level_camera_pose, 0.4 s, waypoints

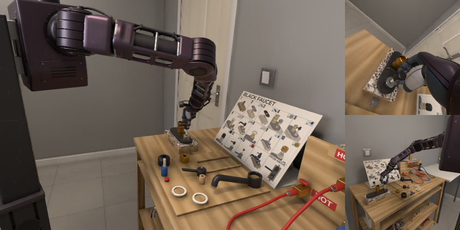R 77 346 907, -3 100 3, -24 -4 97, 17, tips 12 25 104, 20 55 105, 5 55 105, -9 36 47, -18 35 43. Base. Camera 474, 1 31 95, 100 -3 0
R519587477497600503476496597017t500500500i500500500m500500500r500500500l500500500 B500500500

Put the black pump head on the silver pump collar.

R519589477497600503476496597003t501515495i499493498m500492497r501499500
